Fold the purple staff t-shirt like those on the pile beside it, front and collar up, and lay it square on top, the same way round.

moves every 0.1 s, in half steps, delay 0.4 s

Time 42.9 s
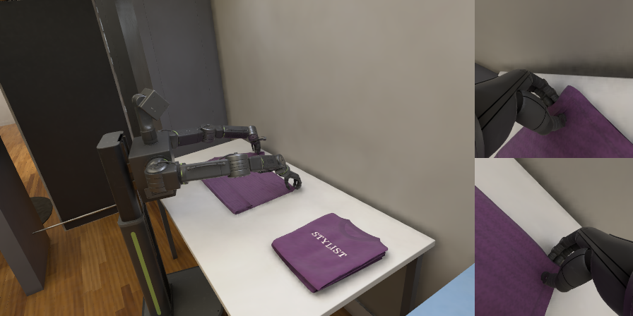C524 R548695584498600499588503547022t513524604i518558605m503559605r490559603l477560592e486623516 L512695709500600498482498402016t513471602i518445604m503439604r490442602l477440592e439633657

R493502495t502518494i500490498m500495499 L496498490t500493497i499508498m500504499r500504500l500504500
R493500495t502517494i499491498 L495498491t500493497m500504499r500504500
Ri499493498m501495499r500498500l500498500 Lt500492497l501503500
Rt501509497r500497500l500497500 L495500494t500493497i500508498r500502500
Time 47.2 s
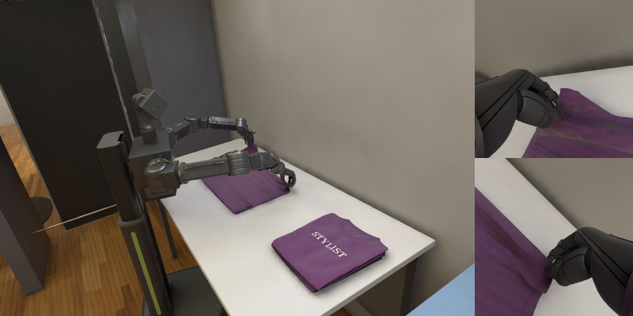C524 R541687580501600500588499548001t514536602i519549605m504550605r490545603l477547592e487616506 L499675700502600500463501407002t514465603i518451605m504450604r490455602l476454592e413618676

R476478484503500497500 L440444468502530496500
R477480486503500497500 L441450466503530497500
R477482486502500496500 L440456465503530497500
R477484486502500496500 L441462466503528497500
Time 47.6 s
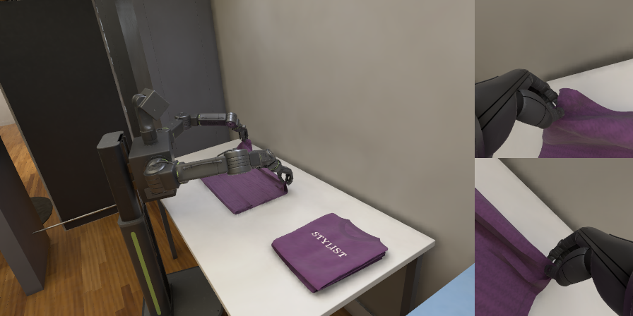C524 R538683578503600501588497548001t514536602i519549605m504550605r490545603l477547592e487613502 L491665696504600501450503413002t515465603i518451605m504451604r490456602l476454592e403617679

R477486486502500496500 L440468468502528499500
R477490486503500497500 L445476471502526499500
R480492486503500497500 L449482473502524499500
R485494489 L459488478502520499500
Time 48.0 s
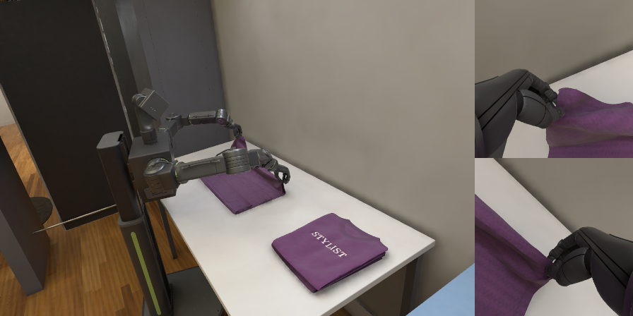C524 R534679576505600503588494547001t514536602i519549605m504550605r490545603l477547592e486610497 L481656690507600502435506424001t515465603i518451605m504451604r490456602l476454592e386617681

R489496491502500499500 L470492484502514499500
L481496490
L489498494500504500500
hold
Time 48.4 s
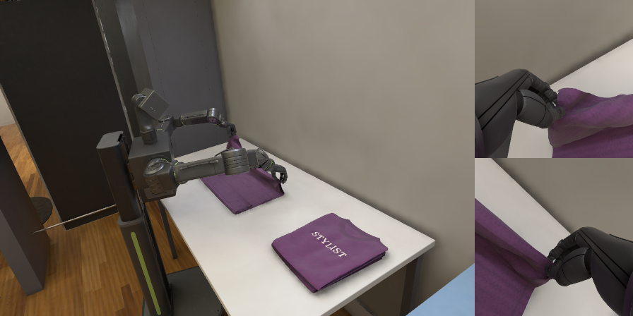C524 R531678574507600504588492547001t514536602i519549605m504550605r490545603l477547592e486609494 L473653687508600502426507433001t515465603i518451605m504451604r490456602l476454592e378618681

R497498497
hold
hold
hold
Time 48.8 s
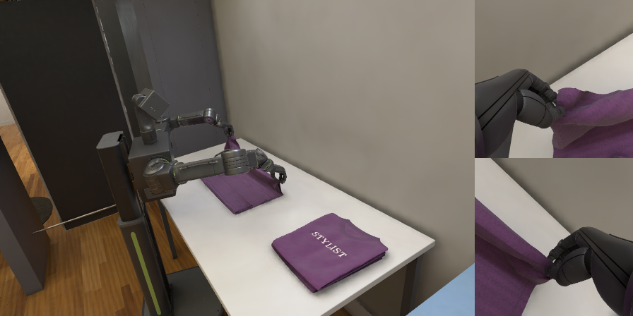C524 R531678574507600504588492547001t514536602i519549605m504550605r490545603l477547592e486609493 L470653685508600502423508436001t516465603i518451605m504452604r490456602l476454592e373619680

hold
L500498497
L502498499
R499500498500500497500
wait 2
R497498497500500500500
hold
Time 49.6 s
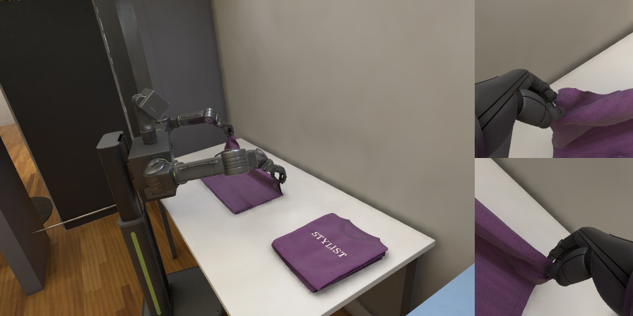C524 R530678574507600504588492547001t514536602i519549605m504550605r490545603l477547592e485609493 L470653685508600502423508436001t516465603i518451605m504452604r490456602l476454592e373619680

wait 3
R497498497 L493498495500502500500
R495500497 L486498491502506499500
R491500492502500499500 L477500486502512499500
R486500491503500497500 L466502479502516499500
R482500489502500496500 L455506476502520499500
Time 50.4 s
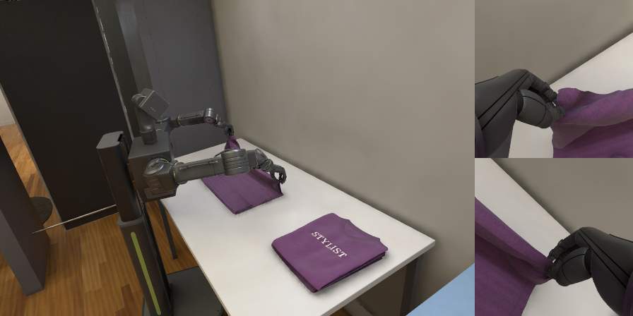C524 R530678574508600504588491547001t514536602i519549605m504550605r490545603l477547592e485609493 L470653685508600502423508436001t516465603i518451605m504452604r490456602l476454592e373619680

R479502489502500496500 L448510471502524496500
R478504487502500496500 L444516469502526496500e431522479
R477508486502500496500 L443522468502528496500e431526476
R478510484502500496500 L443528468503528497500
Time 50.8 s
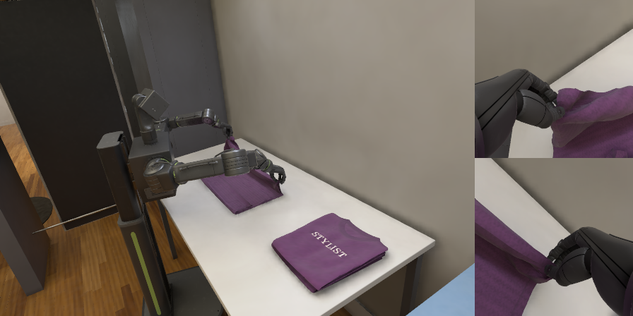C524 R529678573508600505588490547001t514536602i519549605m504550605r490545603l477547592e485609492 L468653684509600502420508441001t516465603i518451605m504452604r490456602l476454592e370620680

R478512484503500497500 L441534466503530497500
R477512486503500497500 L441540466503530497500
R477514486505500496500 L441546466502528496500
R477516486503500495500 L443550468502528496500
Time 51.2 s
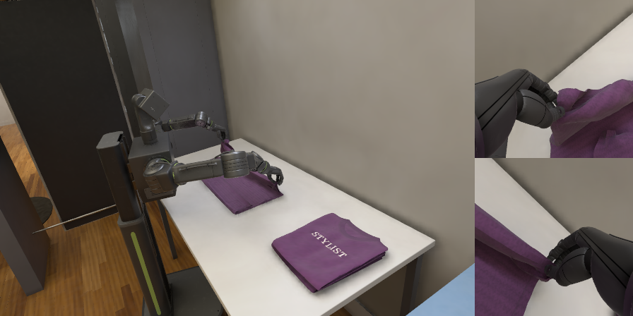C524 R526679572511599506587488547001t514536602i519549605m504550605r490545603l477547592e485609489 L459656679511599502413511452001t516465603i518451605m504452604r490456602l476454592e359623677

R477518486 L441556469502528499500
R478520484502500496500 L441560469503528497500e440506456
R478522484502500496500 L444564469503526497500e447504458
R480522486502500496500 L447566470502526496500e454504460
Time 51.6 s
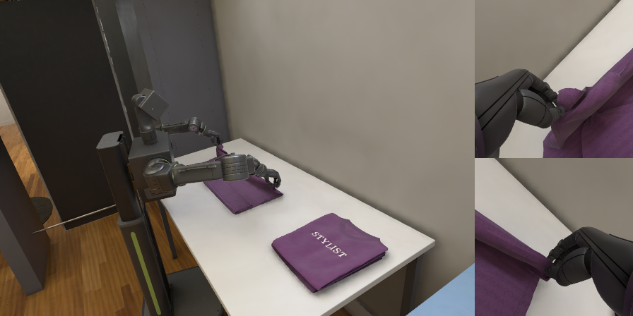C524 R523681570513599507587486547001t514536602i519549605m504550605r490545603l477547592e485611486 L450662674513599502406513467001t516465603i518451605m504452604r490456602l476454592e347626671

R479520489 L452564473500524497500e464498468
R482520489503500497500 L455562476502522499500
R485518489 L460558479502518499500
R488516489 L466550482502516499500
